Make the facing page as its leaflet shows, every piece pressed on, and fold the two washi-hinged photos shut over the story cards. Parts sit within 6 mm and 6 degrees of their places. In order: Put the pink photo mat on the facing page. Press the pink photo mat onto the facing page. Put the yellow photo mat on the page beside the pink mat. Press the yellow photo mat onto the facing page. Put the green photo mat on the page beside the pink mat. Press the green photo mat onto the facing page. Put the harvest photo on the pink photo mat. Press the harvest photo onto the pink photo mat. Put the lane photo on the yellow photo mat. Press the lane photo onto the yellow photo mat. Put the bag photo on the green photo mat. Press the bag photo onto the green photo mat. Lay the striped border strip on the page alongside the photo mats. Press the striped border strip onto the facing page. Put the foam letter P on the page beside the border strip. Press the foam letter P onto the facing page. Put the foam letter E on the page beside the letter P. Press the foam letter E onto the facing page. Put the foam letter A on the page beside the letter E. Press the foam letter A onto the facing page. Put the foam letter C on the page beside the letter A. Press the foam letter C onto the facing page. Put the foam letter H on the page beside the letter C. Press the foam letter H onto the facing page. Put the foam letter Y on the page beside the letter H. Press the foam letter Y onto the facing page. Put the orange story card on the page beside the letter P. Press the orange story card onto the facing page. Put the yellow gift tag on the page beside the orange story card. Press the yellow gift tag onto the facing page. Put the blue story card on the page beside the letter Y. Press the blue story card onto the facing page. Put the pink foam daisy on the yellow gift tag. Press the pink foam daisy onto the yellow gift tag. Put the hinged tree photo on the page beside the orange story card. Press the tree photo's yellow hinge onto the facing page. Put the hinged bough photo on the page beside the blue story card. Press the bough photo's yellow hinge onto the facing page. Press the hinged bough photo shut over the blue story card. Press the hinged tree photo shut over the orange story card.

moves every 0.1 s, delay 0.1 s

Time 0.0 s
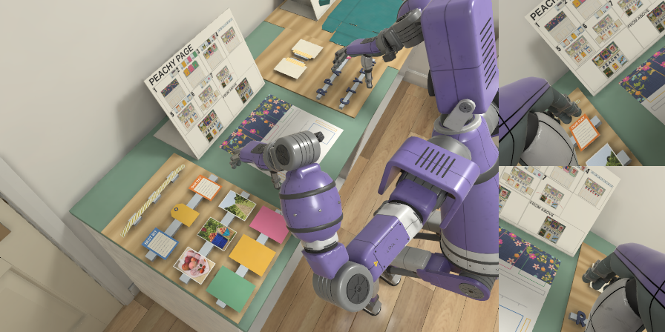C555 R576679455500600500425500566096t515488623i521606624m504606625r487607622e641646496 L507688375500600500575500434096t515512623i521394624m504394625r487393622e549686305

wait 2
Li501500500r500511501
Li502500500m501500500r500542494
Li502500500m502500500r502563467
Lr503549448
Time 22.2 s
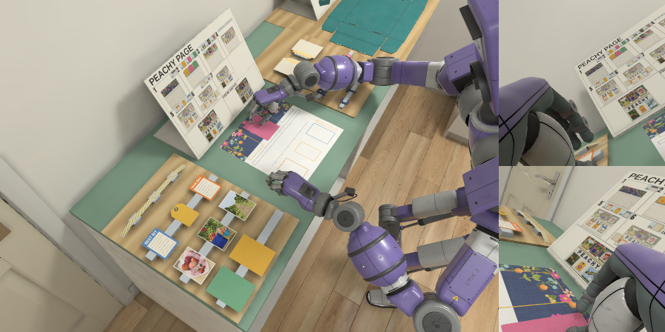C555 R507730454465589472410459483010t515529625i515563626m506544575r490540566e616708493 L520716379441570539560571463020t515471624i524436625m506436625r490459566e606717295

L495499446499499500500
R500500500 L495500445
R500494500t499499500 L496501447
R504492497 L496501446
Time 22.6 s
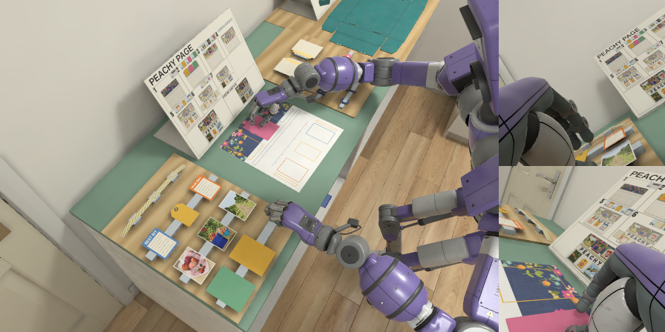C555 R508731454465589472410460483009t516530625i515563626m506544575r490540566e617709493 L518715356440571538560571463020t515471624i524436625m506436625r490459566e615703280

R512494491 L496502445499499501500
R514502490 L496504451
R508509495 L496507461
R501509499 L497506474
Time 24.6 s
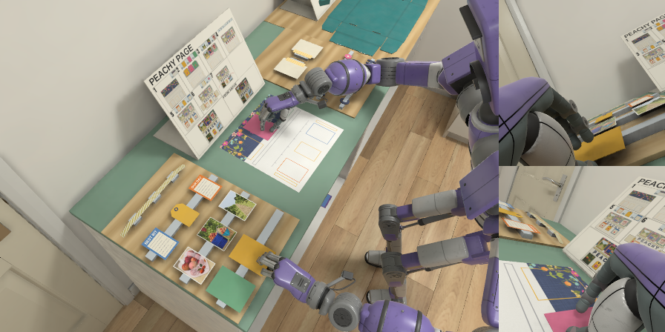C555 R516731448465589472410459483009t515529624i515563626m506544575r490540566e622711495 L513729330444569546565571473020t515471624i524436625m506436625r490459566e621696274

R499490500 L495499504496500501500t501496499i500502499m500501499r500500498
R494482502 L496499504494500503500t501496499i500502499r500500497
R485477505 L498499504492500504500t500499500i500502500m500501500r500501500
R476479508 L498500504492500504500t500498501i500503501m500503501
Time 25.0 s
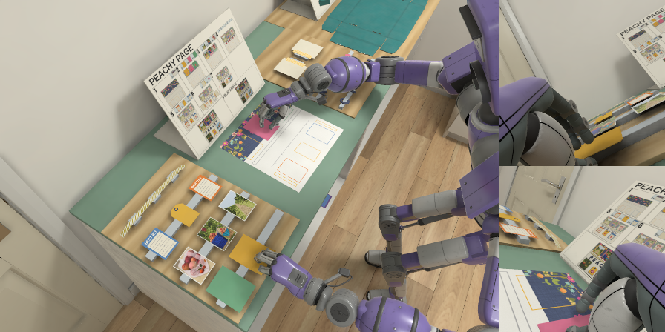C555 R514727449465589472410459483009t515530624i515563626m506544575r490540566e621710496 L511729332442570542563571469015t515467623i523438625m506436624r490459564e620696275

R471485509 L497499503494500503500r500500502
R476491508 L498499502496500502500t500496500i500505500m500504500
R488496503 Lt500495500i500506500m500504500
L500497500t500495500i500506500m500504500
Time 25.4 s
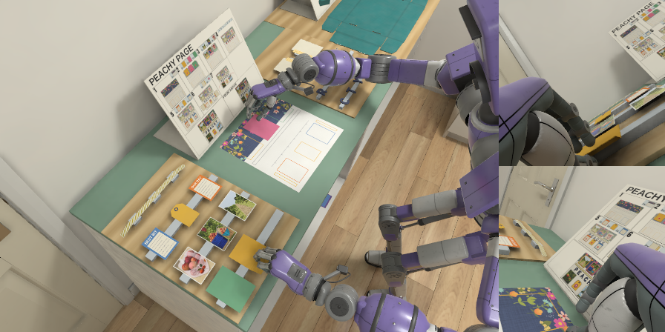C555 R505721452465589472410460483009t515530624i515563626m506544575r490540566e612705492 L510729333439571536560571463010t515466624i524441626m506440625r490460566e619697275

L500492500t500496500i500506500m500504500
L499484501t500495500m500504500
L498478501t500495499m500504500
L497473506t500500499m500505500
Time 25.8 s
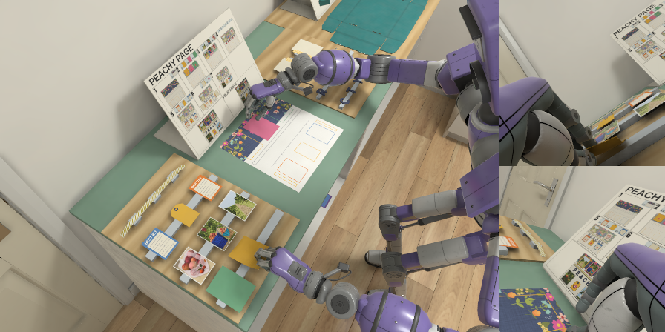C555 R504721452465589472410459483009t515530624i515563626m506544575r490540566e611705492 L510724333439571536560571463000t515461625i524448626m506445625r490460566e619695274

L495470513t500495498i499504498m500501499
L493472525t500493498i499505498r500500498
L491476538500501500500r500500497
L491481548i499503499m500502499r500500497
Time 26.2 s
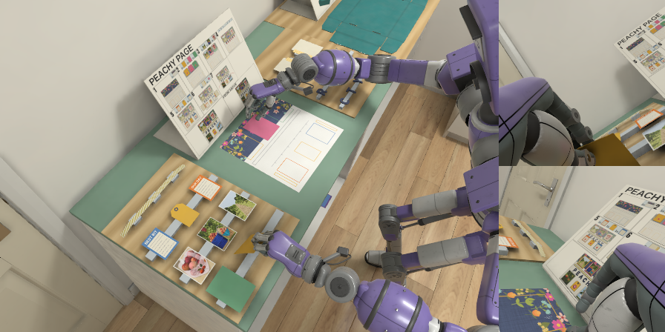C555 R504721452465589472410459483009t515530624i515563626m506544575r490540566e611705492 L508713341439571536560571463000t515460624i524449626m506445625r490460565e615688274

L491487552500501500500t500495499r500500497e470511519
L491492554500501500500r500499498
L491494553r500499498
L492497554501501500500t501495498
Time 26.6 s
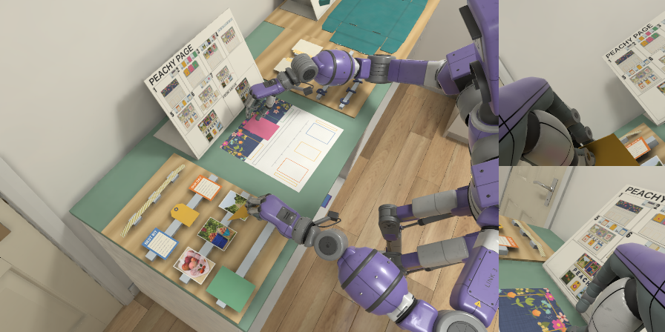C555 R504721452465589472410459483009t515530624i515563626m506544575r490540566e611705492 L504708363440571537560571462000t515460625i524449626m506445625r490459561e602692281

L492499554
L492500554500501500500
L493501554e474514540
L493503553
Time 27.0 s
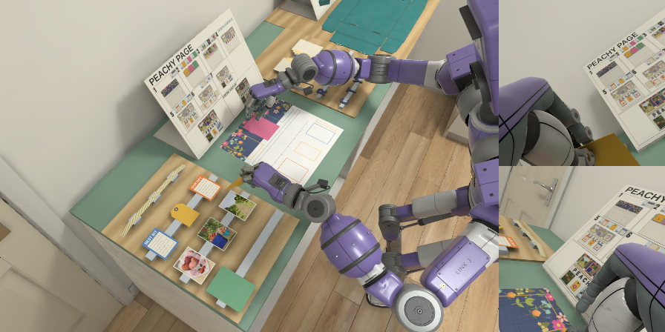C555 R504721452465589472410459483009t515530624i515563626m506544575r490540566e611705492 L500707386441571538559570461000t515460624i524449626m506445625r490459561e589701297

L494504554500501500500
L495505553
L495506554
L496508553500501501500e489509547
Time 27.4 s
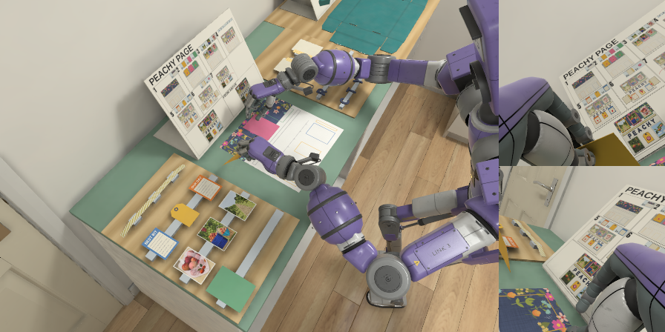C555 R504721452465589472410459483009t515530624i515563626m506544575r490540566e611705492 L497709409441571539559570460000t515460624i524449626m506445625r490459561e580706315

L498509555e492507548
L501510546
L504510535
L504508520
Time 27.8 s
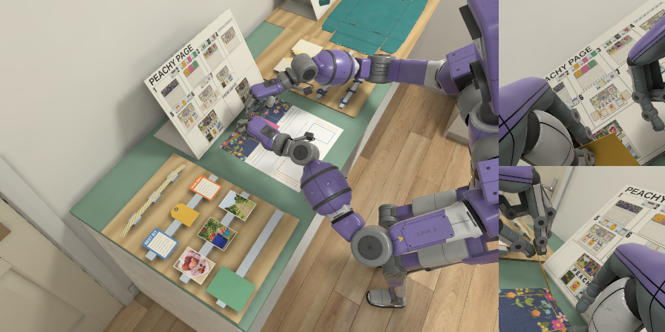C555 R504721452465589472410459483009t515530624i515563626m506544575r490540566e611705492 L497712428441571539558571460000t515460624i524449626m506445625r490459561e577710335

L503504509501501500500
L501501502
L500500499500500500500
hold
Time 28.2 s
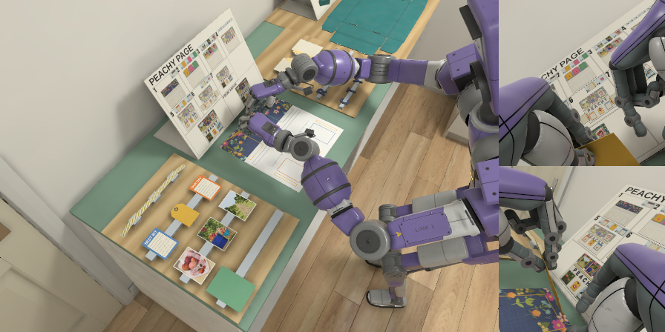C555 R504721452465589472410459483009t515530624i515563626m506544575r490540566e611705492 L498714433442571540558571460000t515460624i524449626m506445625r490459561e577712340

L500500500
L499502500501498499500
L499504499504495497500
L500505499506493496500
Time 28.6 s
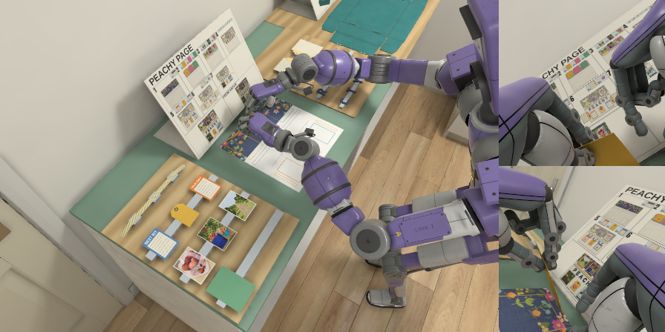C555 R504721452465589472410459483009t515530624i515563626m506544575r490540566e611705492 L498714433441571540559571461000t515460624i524449626m506445625r490459561e578712341

L501505499507492496500
R496501500 L503507498505494497500
R488502499 L507512495
R480505494 L509515494
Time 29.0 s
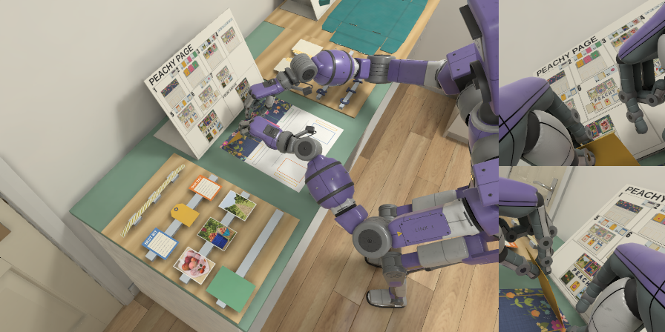C555 R503721452465589472410459483009t515530624i515563626m506544575r490540566e611705492 L498717433441571540566570473000t515460624i524449626m506445625r490459561e581717344

R475507488 L509516493
R473509484 L508515494e507508492
R474511482 L506514496
R478511483 L504514497
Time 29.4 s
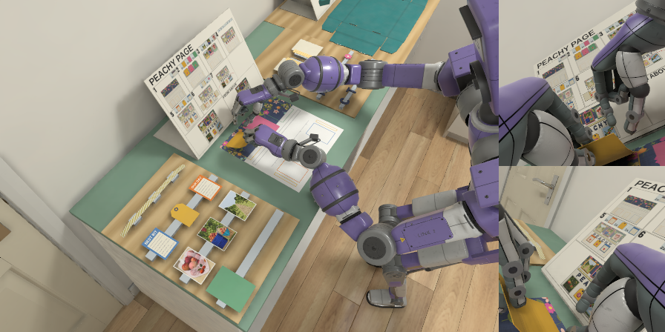C555 R492724447465589472410460483009t515530624i515563626m506544575r490540566e603704484 L502724430441570540566570474000t515460624i524449626m506445625r490459561e585722341

R483511485 L503513498
R490511490 L503511498
R495511495 L502508499
R499510499 L501506499
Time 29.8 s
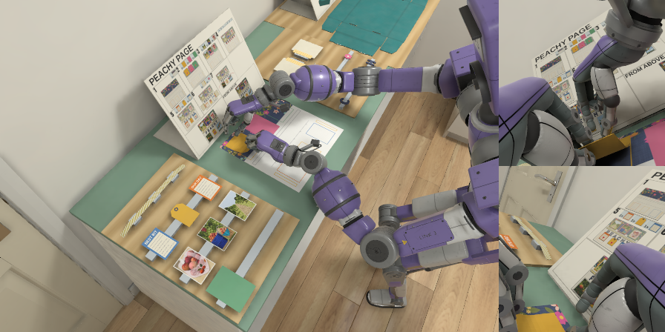C555 R486729441465589472410460483009t515530624i515563626m506544575r490540566e597704476 L504729429441570540566570474000t515460624i524449626m506445625r490459561e588724341

R500509500
R500506500
hold
Lt501498499i500502499m500501499
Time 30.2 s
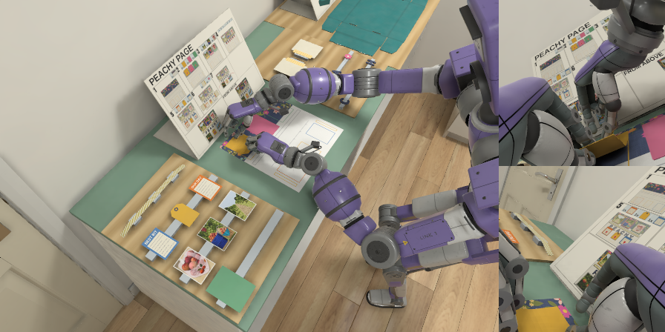C555 R486732441465589472410459483008t516531624i515563626m506544575r490540566e597705475 L504730429441571540566570474000t515460624i524449626m506445625r490459561e589725341

Rt499498501 Lt500499500i500501500m500499500
Rt499497501 Lt500501500i500499500
Lt500502500i500498500m500498500
Lt500502500i500497500m500497500
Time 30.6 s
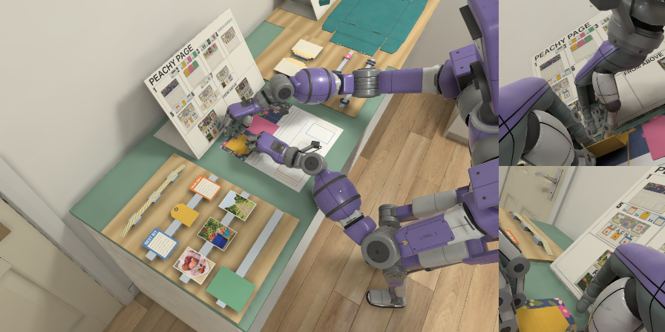C555 R486732441465589472410459483007t516531624i515563626m506544575r490540566e597705475 L504730429441570540566570474000t515461625i524448626m506445625r490459561e589725341

Rt499496501 Lt500503500i500496500m500497500
Rt499495501 Lt500507500i500491500m500494500r500501502
Lt500508500m500496501r500501504
Rt498495501 Lt500507500i500495500r500501504
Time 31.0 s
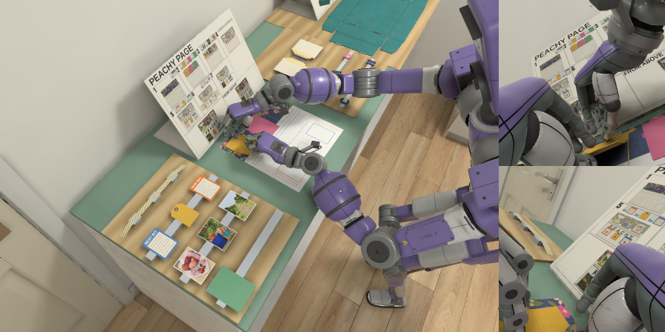C555 R486732441465589472410459483008t516531624i515563626m506544575r490540566e597705475 L504730429441571540566570474010t515466624i524442625m506440625r490459562e589725340

Rt498495501 Lr500500503
L501499500
Rt498495501 L502498499t500498500m500500499
Rt498494501 L504498497t500497500
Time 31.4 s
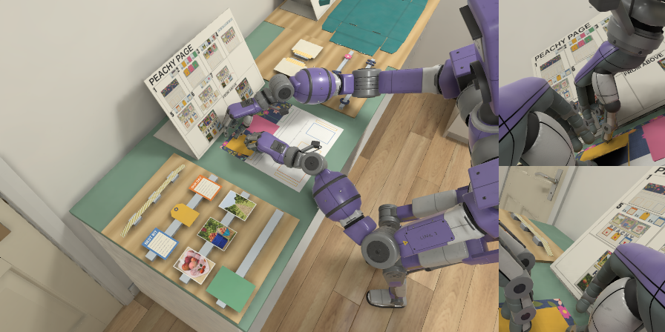C555 R486731441465589472410459483008t516530624i515563626m506544575r490540566e597705475 L504730429441570540566570474017t515471624i524439626m506438626r490460565e589725340

L507499495
L510497493t500499500i500499500m500499500
L513493490
L512493491
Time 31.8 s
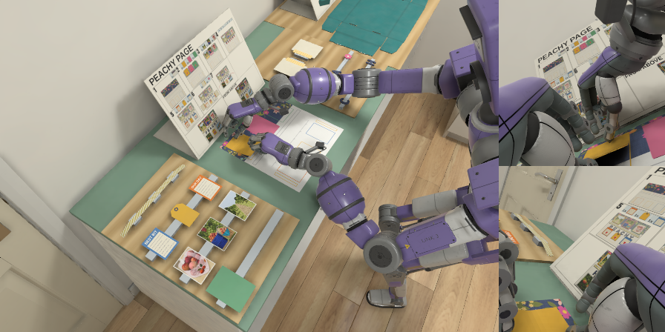C555 R486731441465589472410459483008t515530624i515563626m506544575r490540566e597705475 L508728426441570540566570474015t515468624i524438626m506438625r490460566e590726338

Rt497494501 L506496496
hold
Rt498493501
hold
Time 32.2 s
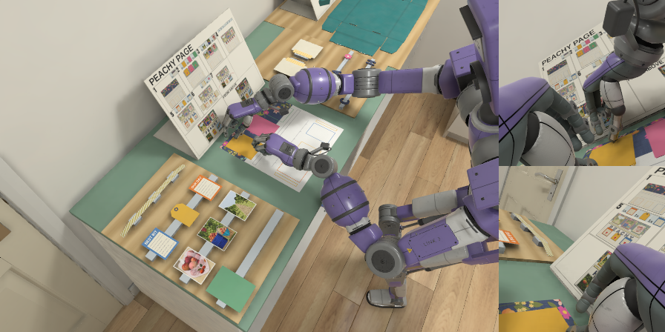C555 R486731441465589472410459483009t515530624i515563626m506544575r490540566e597705475 L510727424441571540566570474016t515468624i524438626m506437625r490460566e591727335

hold
R498498498 L499492490t500502500i500498500m500498500
R498494495 L498485478e494489476
R505494490t498494500 L497483462499501500500
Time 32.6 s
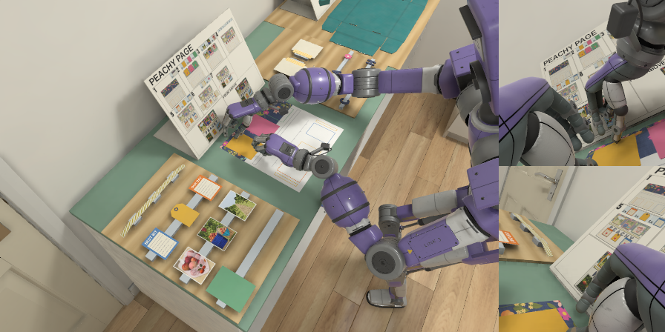C555 R485731440465589472410459483012t514526625i515563626m506544575r490540566e596705474 L510725422441570540566570474018t515469624i524437626m506436625r490460566e591726333

R513498488t500502500 L497487451498501500500
R512505492t501505499 L496489445498501501500
R505509497 L496492446
R500508500 L496494446499501501500e511479453
